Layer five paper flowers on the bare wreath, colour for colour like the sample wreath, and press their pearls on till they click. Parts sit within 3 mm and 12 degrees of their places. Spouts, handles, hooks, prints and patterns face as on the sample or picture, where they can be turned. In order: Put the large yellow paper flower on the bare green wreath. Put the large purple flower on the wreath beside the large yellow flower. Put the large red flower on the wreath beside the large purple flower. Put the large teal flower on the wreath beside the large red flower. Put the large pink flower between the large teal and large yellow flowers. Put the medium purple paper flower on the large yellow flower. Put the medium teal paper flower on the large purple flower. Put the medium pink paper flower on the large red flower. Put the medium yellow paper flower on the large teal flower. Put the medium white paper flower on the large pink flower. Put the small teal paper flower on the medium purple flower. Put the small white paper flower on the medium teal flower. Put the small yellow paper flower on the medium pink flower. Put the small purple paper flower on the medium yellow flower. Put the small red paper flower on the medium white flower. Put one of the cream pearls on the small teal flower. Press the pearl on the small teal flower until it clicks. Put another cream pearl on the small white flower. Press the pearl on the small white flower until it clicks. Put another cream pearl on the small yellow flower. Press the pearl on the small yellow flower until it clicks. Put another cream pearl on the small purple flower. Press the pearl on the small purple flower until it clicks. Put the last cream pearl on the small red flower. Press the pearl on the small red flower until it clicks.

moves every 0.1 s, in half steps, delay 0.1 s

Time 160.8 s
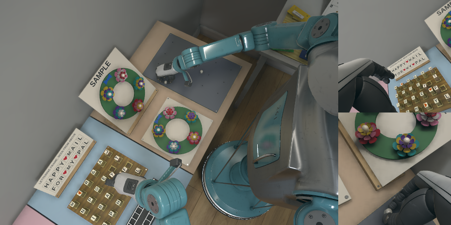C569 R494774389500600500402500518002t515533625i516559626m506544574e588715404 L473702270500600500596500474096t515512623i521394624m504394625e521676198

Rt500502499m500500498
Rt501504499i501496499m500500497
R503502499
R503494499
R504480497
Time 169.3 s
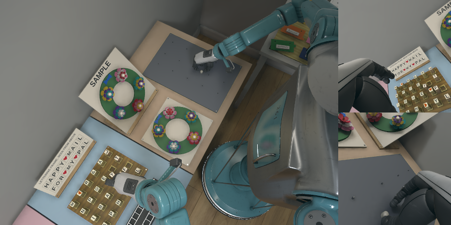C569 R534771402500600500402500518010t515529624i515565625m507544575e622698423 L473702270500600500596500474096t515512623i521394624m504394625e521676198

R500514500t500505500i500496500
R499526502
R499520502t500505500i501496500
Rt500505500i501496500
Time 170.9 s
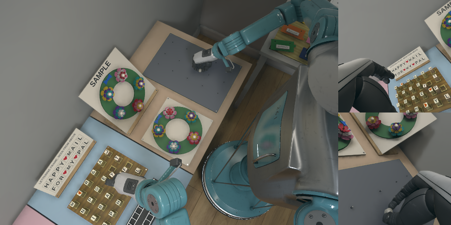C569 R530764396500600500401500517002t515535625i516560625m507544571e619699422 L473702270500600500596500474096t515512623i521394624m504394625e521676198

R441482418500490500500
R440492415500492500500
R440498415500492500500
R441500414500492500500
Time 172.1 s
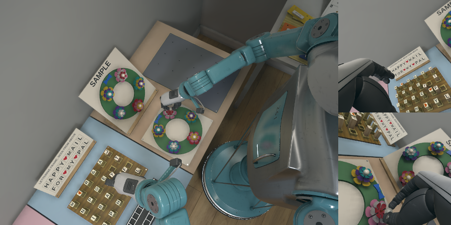C569 R499763352500600500400500501002t515535625i516560625m507544571e584720394 L473702270500600500596500474096t515512623i521394624m504394625e521676198

R496508495
hold
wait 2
R502500501
R504502502
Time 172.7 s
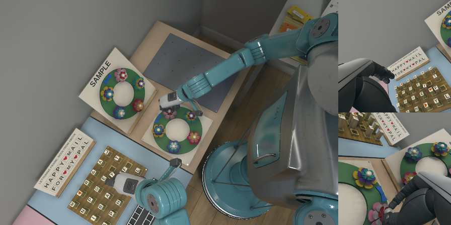C569 R498765351500600500400500501002t515535625i516560625m507544571e583720393 L473702270500600500596500474096t515512623i521394624m504394625e521676198

hold
R500504500
hold
R501504498
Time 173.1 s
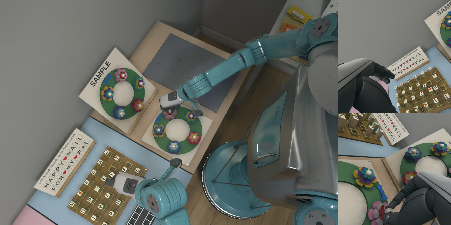C569 R499765352500600500400500501002t515535625i516560625m507544571e584720393 L473702270500600500596500474096t515512623i521394624m504394625e521676198

R500504500
R500506500
hold
hold
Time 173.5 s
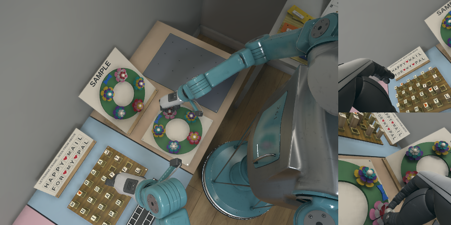C569 R498766351500600500400500501002t515535625i516560625m507544571e584721392 L473702270500600500596500474096t515512623i521394624m504394625e521676198

hold
hold
R500498500t500501500i500499500
Rt500501500i500499500
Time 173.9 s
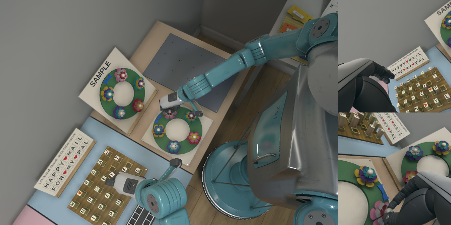C569 R499766351500600500400500501002t515535625i516560625m507544571e584721392 L473702270500600500596500474096t515512623i521394624m504394625e521676198

R500496500t500499500i500501500
R500496500t500498500i500502500
R500494500t500497500i500503500
R500494500t500497500i500503500
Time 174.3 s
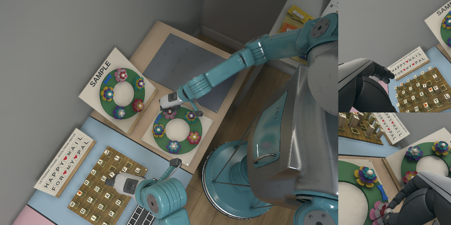C569 R499765351500600500400500501004t515533625i516561625m507544571e584721392 L473702270500600500596500474096t515512623i521394624m504394625e521676198

R497492501t500492500i499507500m500500502
R493492501i499505500
R485492499t500496500
R478494500i500501500m499500502
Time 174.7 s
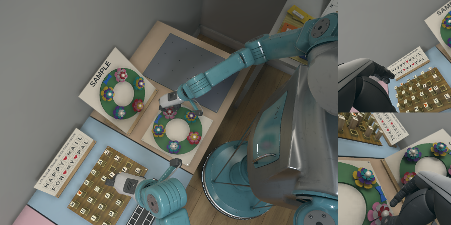C569 R498764351500600500400500501014t515526625i515567625m507544572e582720392 L473702270500600500596500474096t515512623i521394624m504394625e521676198

R475496501i500501500
R478500500
R487500500
hold
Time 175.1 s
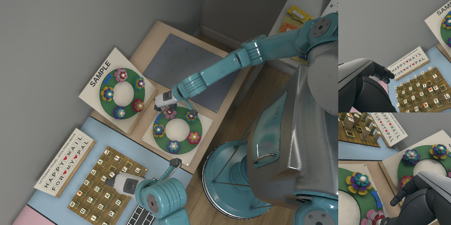C569 R493763351500600500400500501015t515526625i515568625m506544574e579719391 L473702270500600500596500474096t515512623i521394624m504394625e521676198

hold
R500506500
R500510500
R502512501
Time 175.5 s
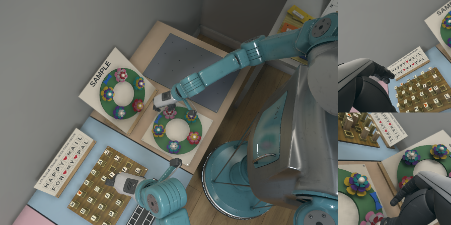C569 R493764351500600500400500501015t515525625i515568625m506544574e579719391 L473702270500600500596500474096t515512623i521394624m504394625e521676198

R503514504
R503518504t501500499
R503520504
R503522504
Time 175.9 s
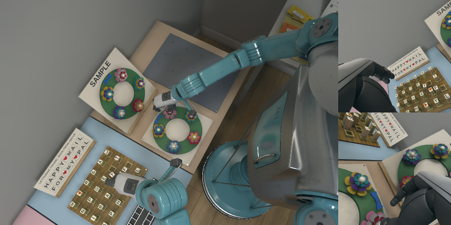C569 R493764351500600500400500501016t515525624i515568625m506544574e579719391 L474702270500600500596500474096t515512623i521394624m504394625e521676198

R503520504
R504512502
R502504501t500500501
R500498500t500500501
R498492499
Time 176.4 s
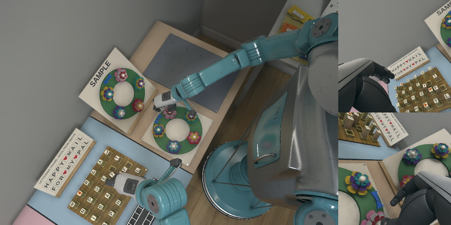C569 R493764352500600500400500501015t515526624i515568625m506544574e579720391 L473702270500600500596500474096t515512623i521394624m504394625e521676198

Rt500500501
R500496500
hold
hold
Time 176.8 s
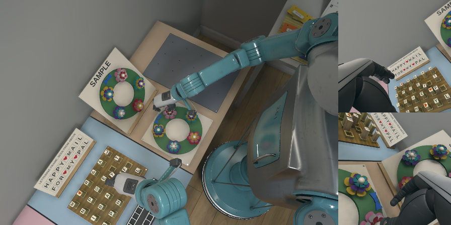C569 R493763352500600500400500501015t515525625i515568625m506544574e579719391 L473702270500600500596500474096t515512623i521394624m504394625e521676198

Rt500500499
R500494500t500495499i500505500
R502486501t500490500i500510500
R512470504t500485500i500515500
R529456508
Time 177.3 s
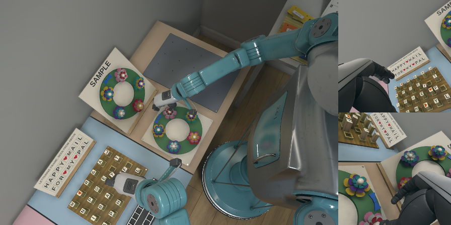C569 R494760352500600500400500501029t515516625i515578626m506544574e579719392 L473702270500600500596500474096t515512623i521394624m504394625e521676198

R551452515
R571456523t500497500e543490547
R582460528
R588466529
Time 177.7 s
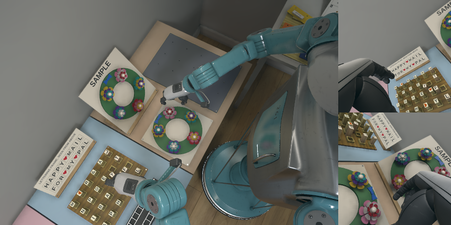C569 R505752355499600500400499501039t515510624i515584625m506544574e585718398 L473702270500600500596500474096t515512623i521394624m504394625e521676198

R585472528
R577476526
R565480522
R553484516
